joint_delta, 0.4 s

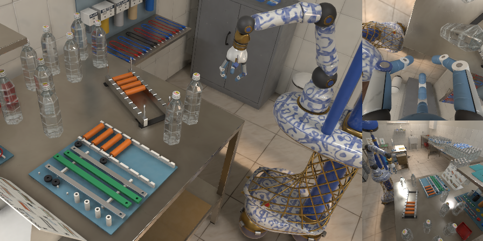R joints -51 16 -6 89 -2 74 51, 389 318 276, 6 -1 -100, 99 -11 6, 45, tips 0 -30 147, 27 15 147, -27 15 147. Torso joints 577. Base. Camera -144 1627 1200, 38 -65 -66, -82 -57 9

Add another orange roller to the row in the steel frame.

R500498500501500500500499i500500500m500500500 B505572501
